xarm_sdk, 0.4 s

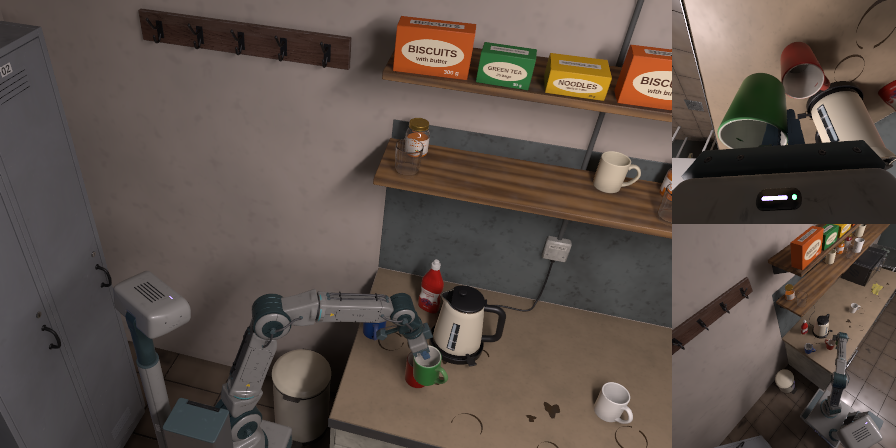R 329 -491 176, 19 -38 -91, 91 40 2, 8. Camera -873 -503 1577, 76 19 -62, 27 -96 3
arm.set_servo_cartesian([329.0, -490.6, 175.8, 178.5, 24.9, 113.2])
arm.set_gripper_position(65)

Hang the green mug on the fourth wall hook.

arm.set_servo_cartesian([401.7, -439.7, 239.4, 175.1, 35.6, 117.1])
arm.set_gripper_position(0)
